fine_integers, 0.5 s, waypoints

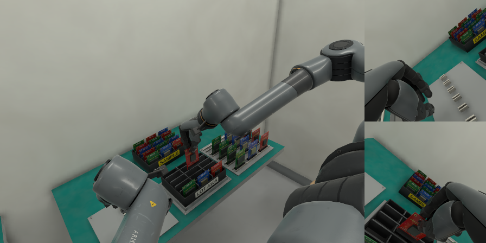R 550 160 175, 3 2 -100, 96 27 4, 0, tips 16 41 123, 24 53 125, 6 53 124, -14 42 56. L 435 418 176, 7 2 -100, -97 -24 -8, 10, tips 16 -34 123, 25 -60 124, 6 -60 124, -13 -40 67. Camera 1 404 643, 79 -32 -52, -42 -90 -9
54977,15963,17538,18869,24905,515,0,1644,4065,12317,2404,5332,12483,560,5343,12393,-1351,4225,5632,43509,41808,17641,-24257,18940,-695,951,1622,-3384,12347,2468,-5989,12417,560,-5982,12419,-1311,-4024,6659

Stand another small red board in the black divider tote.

52494,21098,14982,18850,24928,530,19,1933,5782,11602,2303,4334,12093,560,4618,11992,-1338,4229,5623,43485,41864,17698,-24180,19050,-754,904,1630,-3380,12345,2450,-5904,12415,560,-5945,12416,-1328,-4023,6670
